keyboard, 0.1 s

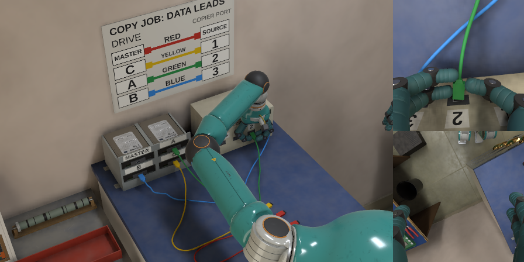R 517 966 1210, 0 100 0, -100 0 -4, 126, tips 0 -75 146, 12 74 147, -12 74 147. L 138 1254 1502, 0 99 10, -96 3 -28, 10, tips 0 16 129, 12 -8 131, -12 -14 131. Base. Camera 1290, -2 63 78, 100 4 0

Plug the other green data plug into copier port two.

L> d1 x2 index 0 1 0
